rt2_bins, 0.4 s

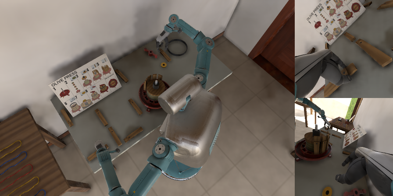R 460 -440 948, -26 22 -94, 64 77 0, 20, tips 15 22 125, 15 71 125, 6 43 74. L 489 349 766, 0 0 -100, -91 40 0, 13, tips 15 -27 124, 16 -66 126, 7 -44 69. Base. Camera 114 457 2107, 20 -39 -90, -88 -48 1

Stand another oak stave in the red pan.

0 128 128 128 128 128 128 201 128 128 128 128 128 128 128 128 128 135 143 166 128 128 128 255 128 128 128 128 128 128 128 128 127 128 128 128
